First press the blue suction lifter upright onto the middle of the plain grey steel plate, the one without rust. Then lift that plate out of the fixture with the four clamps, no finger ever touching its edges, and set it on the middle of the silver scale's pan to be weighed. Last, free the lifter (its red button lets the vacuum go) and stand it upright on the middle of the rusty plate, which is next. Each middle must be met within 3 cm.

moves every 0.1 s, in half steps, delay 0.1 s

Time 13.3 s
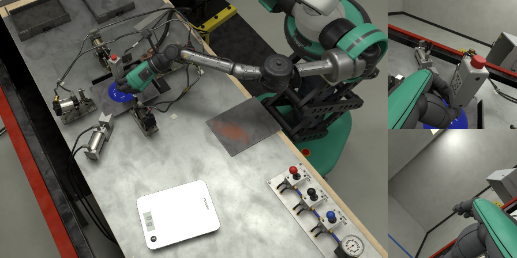C557 R499691502495511401402480502096t515488623i521606624m504606625r487607622l472604602e500764585 L429779485430561537546500589009t514467624i517446625m503441625r487447621l472446610e558755467

L518384500
L524392500
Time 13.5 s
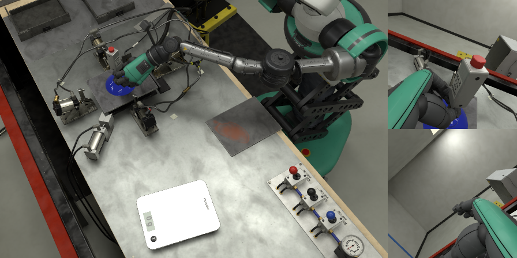C557 R499691502496511401402480502096t515488623i521606624m504606625r487607622l472604602e500764585 L430768485430561537546500589009t514467624i517446625m503441625r487447621l472446610e558750469

L526402499
L524422500
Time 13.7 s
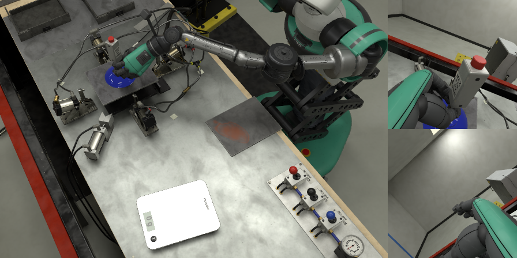C557 R500691503495511401402480502096t515488623i521606624m504606625r487607622l472604602e500764585 L431758485430561537546500589009t514467624i517446625m503441625r487447621l472446610e559746469

L521442500
L516464500
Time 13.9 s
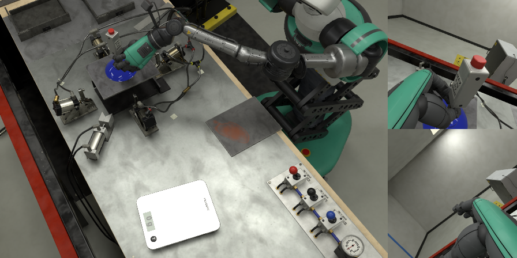C557 R500691502495511401402480502096t515488623i521606624m504606625r487607622l472604602e500764585 L433751485430561537546500589009t514467624i517446625m503441625r487447621l472446610e560742468

hold
hold
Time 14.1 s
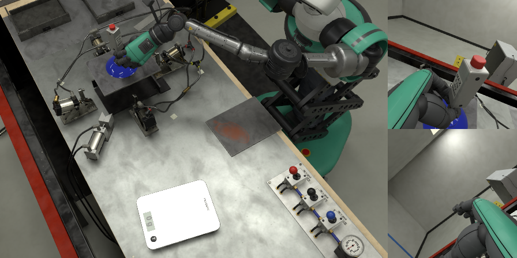C557 R500691503495511401402480502096t515488623i521606624m504606625r487607622l472604602e500764585 L434748485430561537546500589008t514467624i517446625m503441625r487447621l472446610e560741468

hold
hold
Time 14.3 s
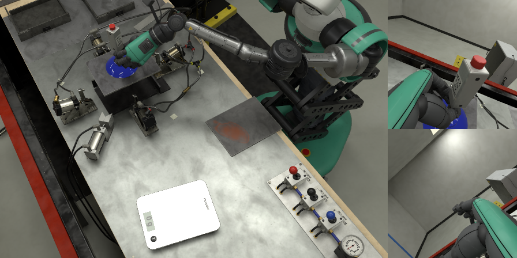C557 R499691502495511401402480502096t515488623i521606624m504606625r487607622l472604602e500764585 L434748485430561537546500589009t514467624i517446625m503441625r487447621l472446610e560741468

hold
L510488502
L511486504
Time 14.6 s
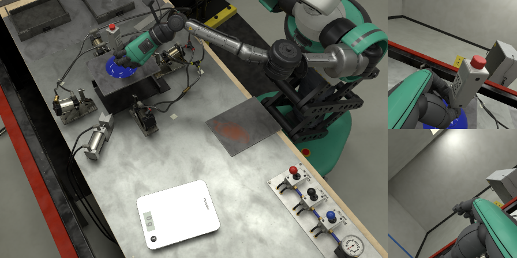C557 R499691502495511401402480502096t515488623i521606624m504606625r487607622l472604602e500764585 L434748485429561537546500589009t514467624i517446625m503441625r487447621l472446610e560741468

hold
hold
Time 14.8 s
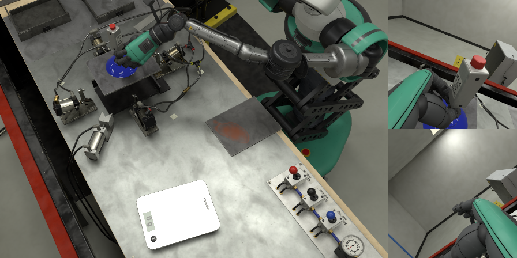C557 R499691502495511401402480502096t515488623i521606624m504606625r487607622l472604602e500764585 L434748485429561537546500589009t514467624i517446625m503441625r487447621l472446610e561741467

hold
L508488501
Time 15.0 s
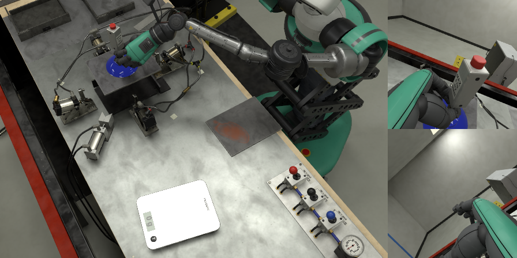C557 R499691502495511401402480502096t515488623i521606624m504606625r487607622l472604602e500764585 L435748485429561537546500589009t514467624i517446625m503441625r487447621l472446610e561741467

L510488497
L517486486500496500500
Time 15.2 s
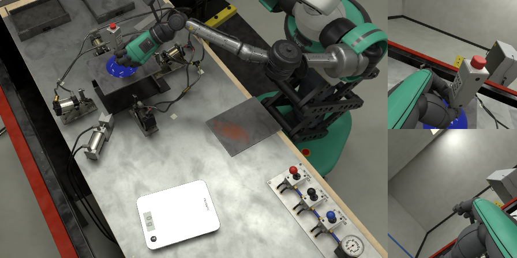C557 R499691502495511401402480502096t515488623i521606624m504606625r487607622l472604602e500764585 L435748485429561537546500589009t514467624i517446625m503441625r487447621l472446610e561741467

L527484469500490500500
L538484449500482500500e517490452
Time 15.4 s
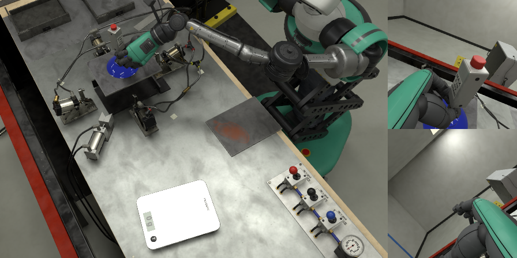C557 R499691503495511401402480502096t515488623i521606624m504606625r487607622l472604602e500764585 L436747484429561536545500590009t514467624i517446625m503441625r487447621l472446610e561741466

L545482433500478500500e523488444
L553482418500474500500e530484437
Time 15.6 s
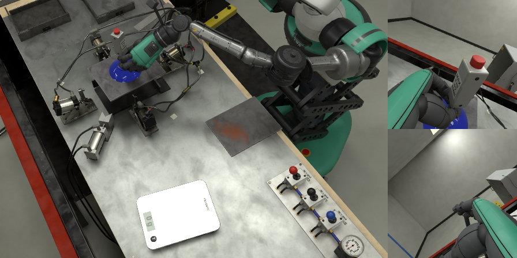C557 R499691503495511401402480502096t515488623i521606624m504606625r487607622l472604602e500764585 L439747478426560530538500592009t514467624i517446625m503441625r487447621l472446610e563740461

L557480409500470500500e532484441
L561482405500468500500e536484443
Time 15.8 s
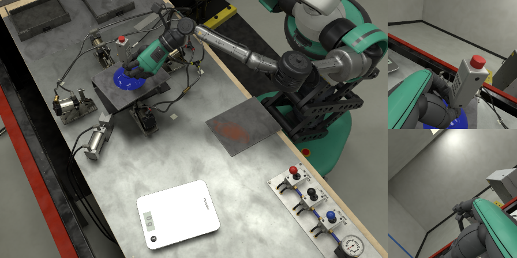C557 R499691502496511401402480502096t515488623i521606624m504606625r487607622l472604602e500764585 L444746469424560523529500596009t514467624i517446625m503441625r487447621l472446610e566739454

L560484407500468500500e534486450
L558484405502468499500e533490456
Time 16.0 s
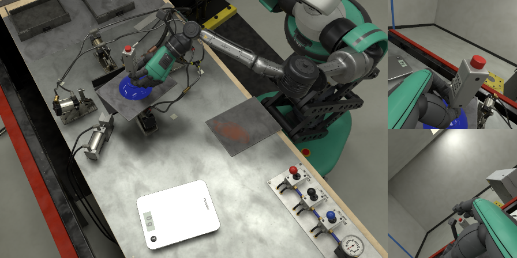C557 R500691502495511401402480502096t515488623i521606624m504606625r487607622l472604602e500764585 L449746458421560514518500598009t514467624i517446625m503441625r487447621l472446610e569738448

L556488405502468499500e528492463
L554486404500468500500e528494465
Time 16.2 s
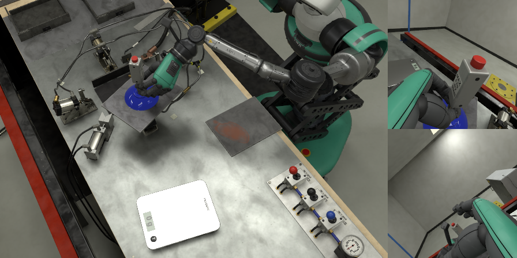C557 R499691502495511401402480502096t515488623i521606624m504606625r487607622l472604602e500764585 L454746448420560506507500600009t514467624i517446625m503441625r487447621l472446610e573737444

L554490404499468498500e527496469
L552490403500468500500e522500473
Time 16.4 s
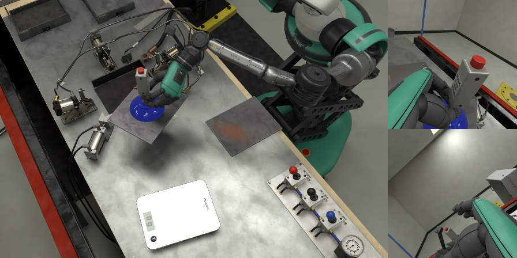C557 R500691502495511401402480502096t515488623i521606624m504606625r487607622l472604602e500764585 L459746438420560496496500600009t514467624i517446625m503441625r487447621l472446610e576737440

L550492405500468500500e520498477
L550494405500468500500e517500480
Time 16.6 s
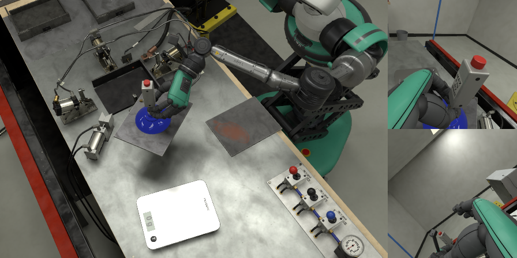C557 R500691502495511401402480502096t515488623i521606624m504606625r487607622l472604602e500764585 L464746427421560488484500599009t514467624i517446625m503441625r487446621l472446610e578737437

L549498403502468499500e517500483
L546498403500468500500e514504485
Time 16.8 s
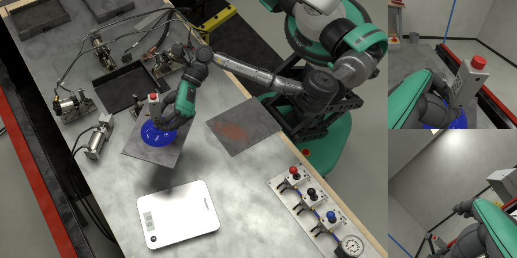C557 R500691502495511401402480502096t515488623i521606624m504606625r487607622l472604602e500764585 L469747417423560479473500596009t514467624i517446625m503441625r487447621l472446610e580738434

L546500406500468500500e508502491
L546504406500468500500e506504492
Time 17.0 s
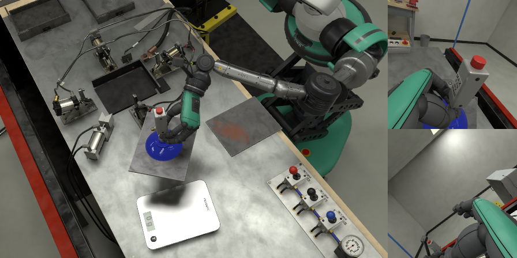C557 R500691502495511401402480502096t515488623i521606624m504606625r487607622l472604602e500764585 L473748406426560470463500593009t514467624i517446625m503441625r487447621l472446610e582738433

L543502405500470500500e502502496
L541512410500470500500e499510498
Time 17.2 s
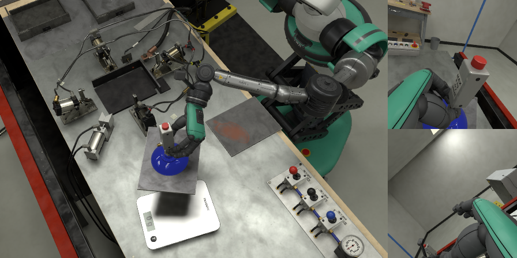C557 R500691502495511401402480502096t515488623i521606624m504606625r487607622l472604602e500764585 L477750395430560462452500588009t514467624i517446625m503441625r487446621l472446610e582739432

L539524417500470500500e493516501
L534542429500470500500e487522506
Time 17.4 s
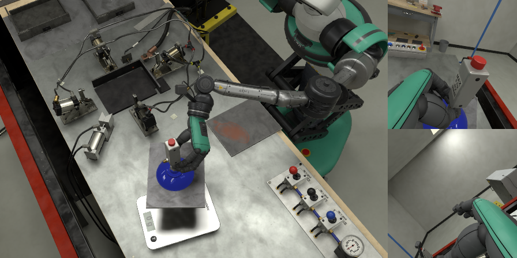C557 R500691502495511401402480502096t515488623i521606624m504606625r487607622l472604602e500764585 L481753385434560455443500582009t514467624i517446625m503440625r487446621l472446610e582740432

L528554444500472500500e481528508
L523564462500476500500e481532508
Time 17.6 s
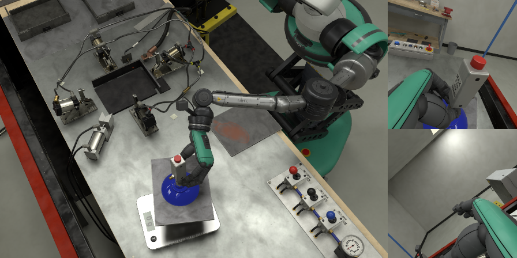C557 R500691502495511401402480502096t515488623i521606624m504606625r487607622l472604602e500764585 L484759377439561448435500576009t514467624i517446625m503440625r487446621l472446610e581743432

L519564476500480500500e481534508
L514556488500486500500e485526507
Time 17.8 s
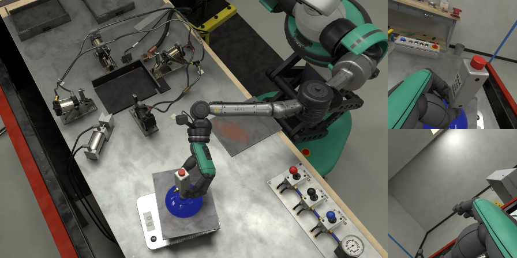C557 R500691502495512401402480502096t515488623i521606624m504606625r487607622l472604602e500764585 L486765373443561445430500572009t514467624i517446625m503440625r487446621l472446610e579746433

L509540498e491520502
L507526502498498501500e497514497
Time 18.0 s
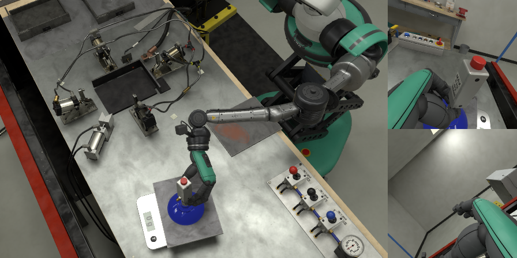C557 R500691502495512401402480502096t515488623i521606624m504606625r487607622l472604602e500764585 L487774371446561441426500567009t514467624i517446625m503440625r487446621l472446610e577750434

L507516505e499510496
L505512506e500508497
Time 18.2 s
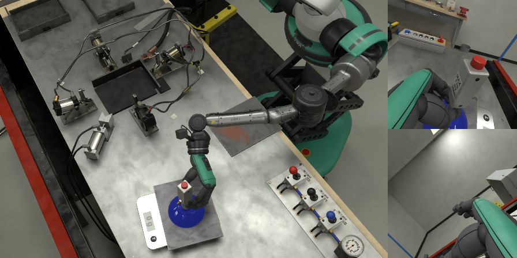C557 R500691502495511401402480502096t515488623i521606624m504606625r487607622l472604602e500764585 L487778370446560441426500567009t514467624i517446625m503440625r487446621l472446610e577752433

L505506506e499506498
L505504506502500499500e499504498
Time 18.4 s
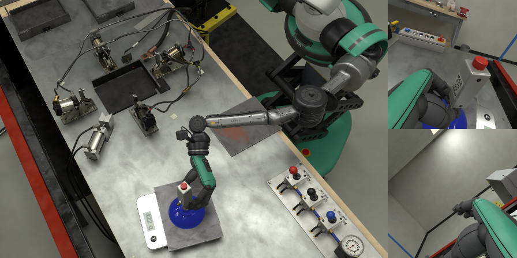C557 R500691502495511401402480502096t515488623i521606624m504606625r487607622l472604602e500764585 L487779370446560440426500567009t514467624i517447625m503440625r487446621l472446610e577753433

Lt504470487e500502497
hold
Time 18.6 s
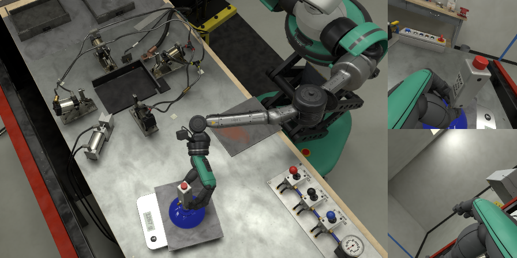C557 R500691503495511401402480502096t515488623i521606624m504606625r487607622l472604602e500764585 L487779371446560440426501567008t515467624i517447625m503441625r487446621l472446610e577753434

hold
L503508503t502481493i502510496m501505498r500502499
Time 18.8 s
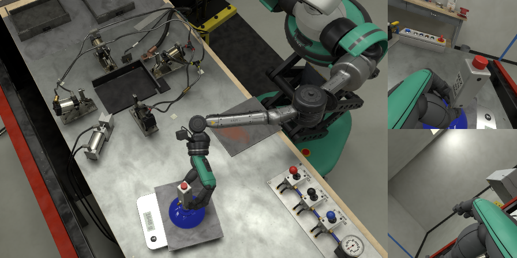C557 R500691502495511401402480502096t515488623i521606624m504606625r487607622l472604602e500764585 L487779371447560440426501567008t515467624i517447624m503441625r487446621l472446610e577753434

L503506503t500497499i500502499m500501499r500501500
L503504503t500501500i499499500m500499500r500499500l500499500
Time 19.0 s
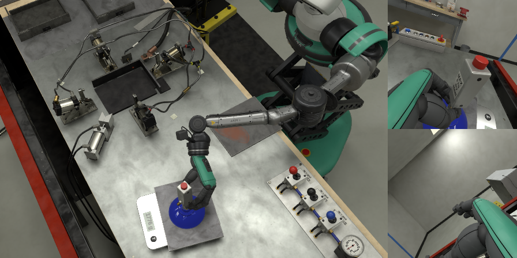C557 R500691503495511401402480502096t515488623i521606624m504606625r487607622l472604602e500764585 L487779371447560440426501567009t515467624i518447625m504441625r487447621l472446610e577753434

L503502503t500501500i499498500m500498500r500498500l500498500
L503500503t500501500i499498500m500498500r500497500l500497500
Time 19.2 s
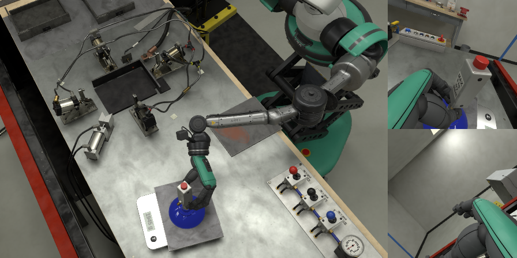C557 R500691503495511401402480502096t515488623i521606624m504606625r487607622l472604602e500764585 L487779371447560441426500567012t515469624i517445625m503440625r487446621l472446610e577753434

L503494503t499502500i500498500m500497500r500496500l500497500
L511484509t499506500i500490500m500493500r500489500l500492500
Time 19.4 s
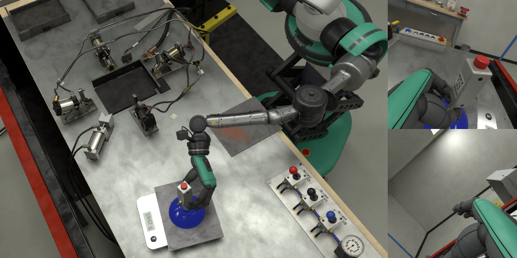C557 R500691503495511401402480502096t515488623i521606624m504606625r487607622l472604602e500764585 L487779371447560441426500567014t515470624i517444625m503438625r487444621l472444610e577753433

L521470519t500511500i502484500m500488500r500484500l499484500
L528452523t500514500i503482500m500486500r500481501l500483500e536468474
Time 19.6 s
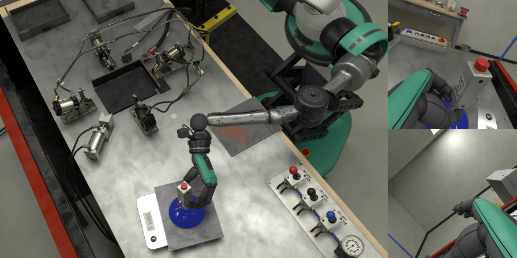C557 R500691503495511401402480502096t515488623i521606624m504606625r487607622l472604602e500764585 L488778372447560441426500567018t515472624i517441625m503436625r487441621l472441610e578753433

L529434522502504499500t500511500i503485500m500488500r500486501l500486500
L518410511503508497500r500491500l501489499
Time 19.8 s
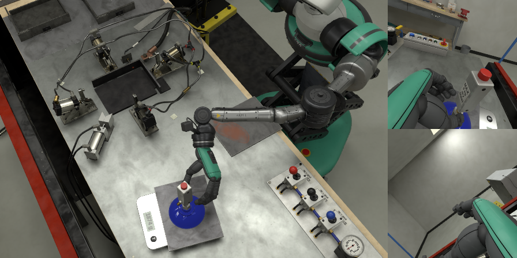C557 R500691503495511401402480502096t515488623i521606624m504606625r487607622l472604602e500764585 L491772374446560441426500567041t515482624i519427625m503425625r487426622l472427610e582750430

L506392498505512496500l501492499
L498384486505514496500m501499500
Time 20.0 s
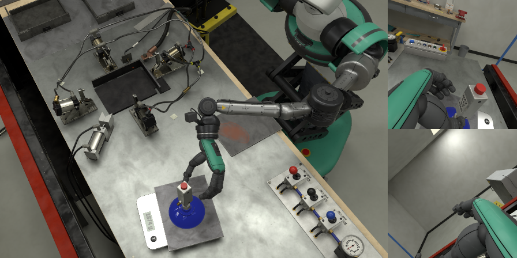C557 R500691503495511401402480502096t515488623i521606624m504606625r487607622l472604602e500764585 L493762375445562444428500570050t515485624i520421625m503420625r487421622l472421609e585746428

L498394476503514497500i501500501l500498500
L502430456502510499500
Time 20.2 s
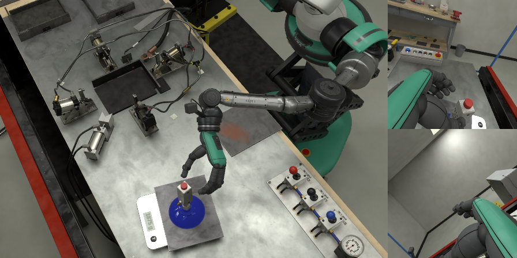C557 R500691503495511401402480502096t515488623i521606624m504606625r487607622l472604602e500764585 L492751374443564448432500573051t515486624i520420625m504420625r487420621l473418609e585741429

L507470441
L506510455e500498500
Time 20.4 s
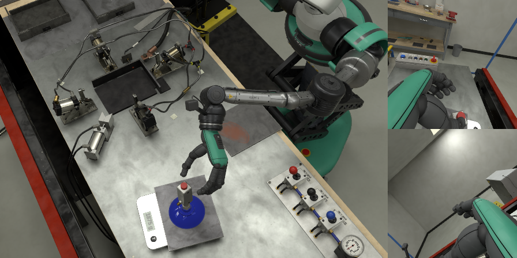C557 R500691503495511401402480502096t515488623i521606624m504606625r487607622l472604602e500764585 L493744369442564450434500575051t515486624i521420626m504420625r487420621l472417609e584738431

L503530479e509510489
L503534495e510516484
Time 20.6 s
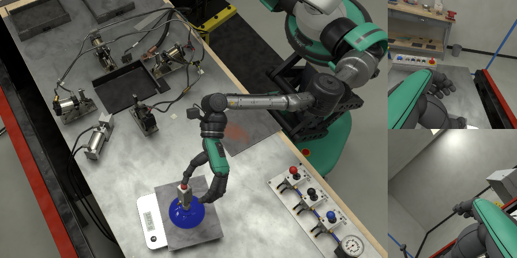C557 R500691503495511401402480502096t515488623i521606624m504606625r487607622l472604602e500764585 L493745365442565450434500575051t515486624i521421626m504420625r487420621l472417609e583738432

L502532499e508514488
L500520500500500500500
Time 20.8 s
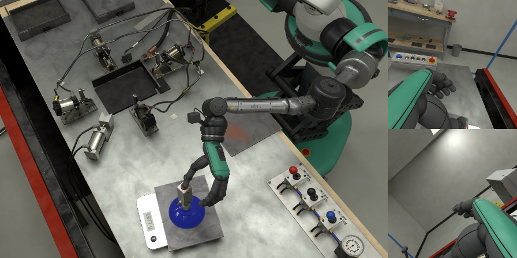C557 R500691503495511401402480502096t515488623i521606624m504606625r487607622l472604602e500764585 L493749364442564450434500575051t516486624i521421626m504420625r487420621l472417609e584740430

hold
Lt495500500
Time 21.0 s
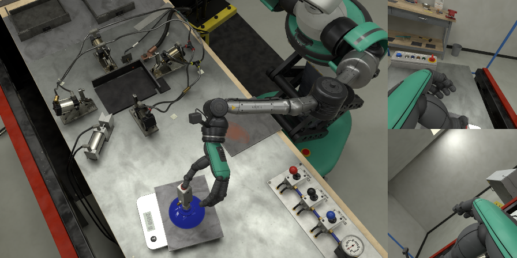C557 R501690503495511401402479502096t515488623i521606624m504606625r487607622l472604602e500764585 L494750365441564450434499576051t520486624i521421626m504420625r487420621l472417609e585740429

L497510497t493500500
L497508497t492500500
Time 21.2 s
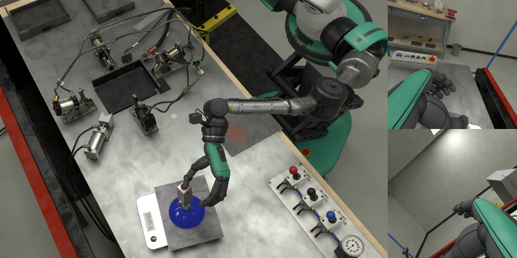C557 R500691503495511401402480502096t515488623i521606624m504606625r487607622l472604602e500764585 L494750365441564450435499576051t520486624i521421626m504420625r487420621l472417609e585740429

L497496497t491501500
L494482500t490500500
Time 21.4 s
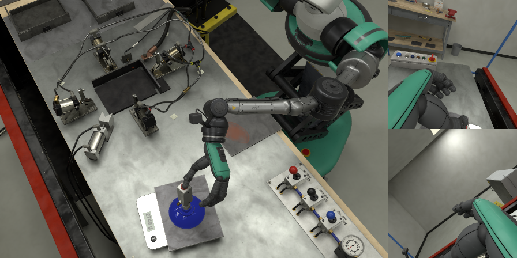C557 R500691503495511401402480502096t515488623i521606624m504606625r487607622l472604602e500764585 L494750365441564450435499576051t519486624i521421626m504420625r487420621l472417609e586740429

L485474510t491500499
L475478524t493500499
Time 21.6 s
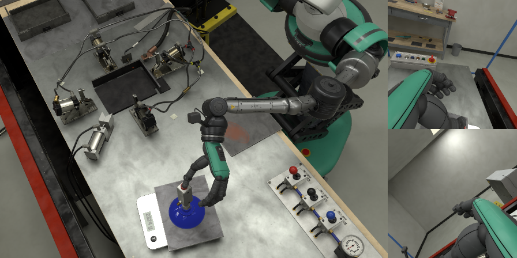C557 R500691502495511401402480502096t515488623i521606624m504606625r487607622l472604602e500764585 L493748364442564450434499575050t514486625i521421626m504420625r487420621l472417609e584739430

L471500530
L472526526t503501500
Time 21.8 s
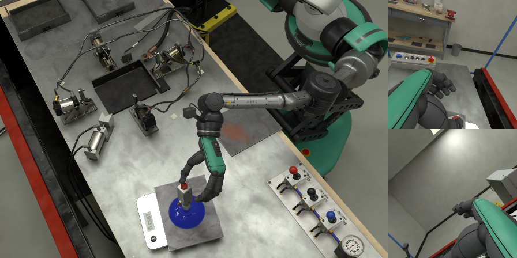C557 R500691503495511401402480502096t515488623i521606624m504606625r487607622l472604602e500764585 L490746367442564450434500576051t509486624i521421626m504420625r487420621l472417609e581738433

L483546514t505500501
L494552502t505500501
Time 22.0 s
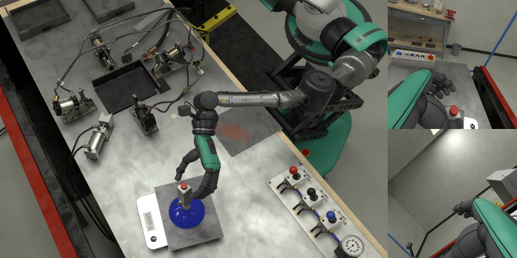C557 R500691503495511401402480502096t515488623i521606624m504606625r487607622l472604602e500764585 L487750370442564450434500575051t511486624i521421626m504420625r487420621l472417609e579739435

L502548499
L503536500
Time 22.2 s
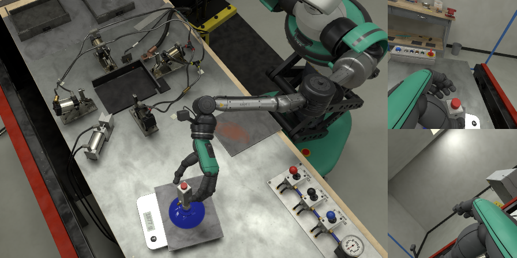C557 R500691503495511401402480502096t515488623i521606624m504606625r487607622l472604602e500764585 L487756370442564450434500575051t514486625i521421626m504420625r487420621l472417609e579742434

L500520503t501500500
hold
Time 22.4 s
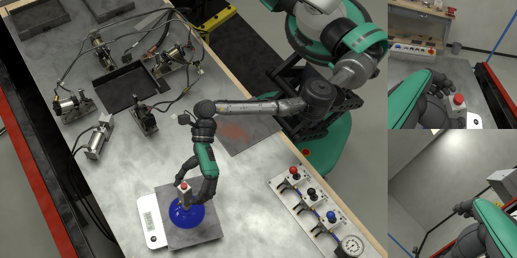C557 R500691503495511401402480502096t515488623i521606624m504606625r487607622l472604602e500764585 L487759370442564450434500575051t514486625i521421626m504420625r487420621l472417609e580744432

hold
hold
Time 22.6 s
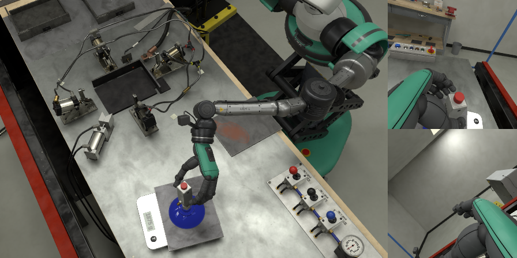C557 R500691503495511401402480502096t515488623i521606624m504606625r487607622l472604602e500764585 L487759370442564450434500575051t515486625i521421626m504420625r487420621l472417609e580744432

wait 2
L500500500
L497502497
hold
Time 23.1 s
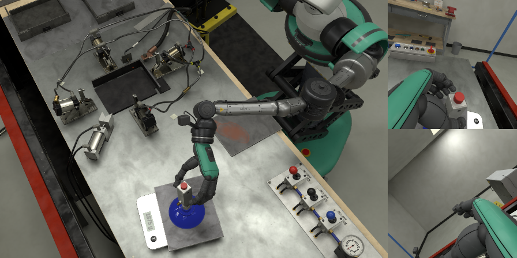C557 R500691503495511401402480502096t515488623i521606624m504606625r487607622l472604602e500764585 L487759370442564450434500575051t515486625i521421626m504420625r487420621l472417609e580744432

hold
hold
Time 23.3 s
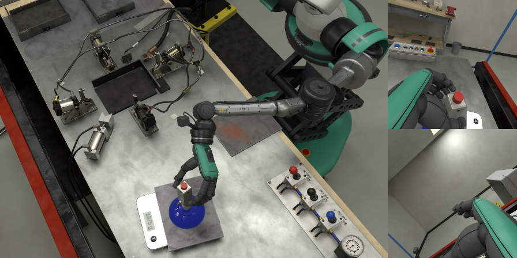C557 R500691503495511401402480502096t515488623i521606624m504606625r487607622l472604602e500764585 L487760369442564450434500576051t515486625i521421626m504420625r487420621l472417609e579745433

Lt500498500i500503500m500502500r500502500l500503500
Lt500495500i500505500m500505500r500505500l500506500
Li500506500l500506500
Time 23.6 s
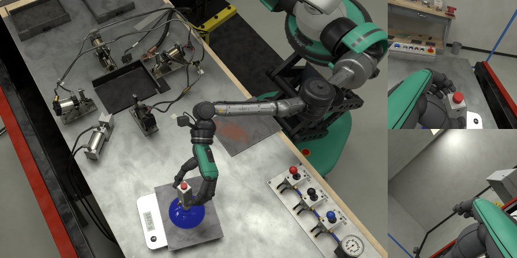C557 R500691503495511401402480502096t515488623i521606624m504606625r487607622l472604602e500764585 L487760369442564450434500576049t515485625i521422626m504421625r487421621l472419609e579745433

Lt500495500i500506500m500505500r500505500l500506500
Lt500496500i500507500m500505500r500505500l500506500
